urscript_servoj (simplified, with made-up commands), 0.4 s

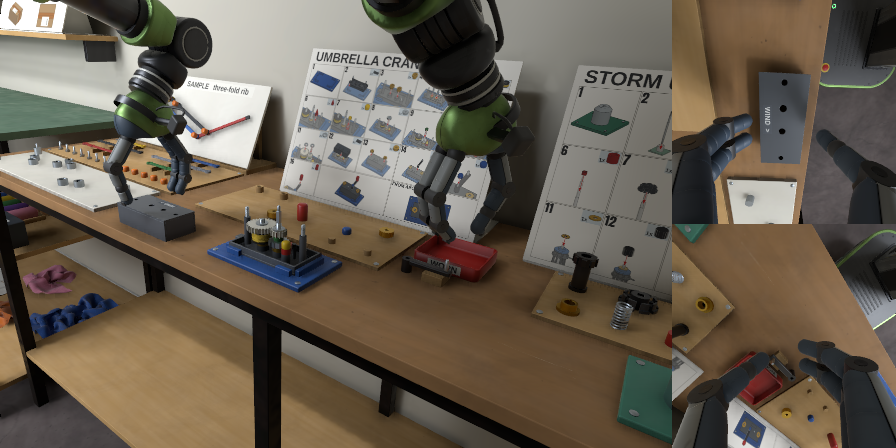R joints -2 -8 85 -31 -48 -128, 452 -253 109, 0 0 -100, -82 58 0, 31, tips 0 -25 145, 12 23 146, -12 23 146. L joints 0 3 65 -3 -108 -4, 373 228 66, 0 0 -100, -100 6 0, 70, tips 0 44 146, 12 -42 147, -12 -43 147. Torso joints 831. Base. Camera -50 -405 302, 78 51 -37, 56 -82 5
right: servoj([-0.0274, -0.1336, 1.4782, -0.5491, -0.8315, -2.2309])
right: rq_move(192)
right: set_thumb([0.000, -0.025, 0.145])
right: set_index([0.012, 0.023, 0.146])
right: set_middle([-0.012, 0.023, 0.146])
left: servoj([0.0071, 0.0522, 1.1427, -0.0482, -1.8892, -0.0652])
left: rq_move(114)
left: set_thumb([0.000, 0.044, 0.146])
left: set_index([0.012, -0.042, 0.147])
left: set_middle([-0.012, -0.043, 0.147])
set_torso([0.831])
set_base([0.000, 0.000, 0.0000])

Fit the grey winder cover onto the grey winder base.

left: servoj([0.0180, 0.0596, 1.1206, -0.0211, -1.8775, -0.0264])
left: set_index([0.012, -0.043, 0.147])
left: set_middle([-0.012, -0.042, 0.147])
set_base([0.000, 0.000, 0.0001])
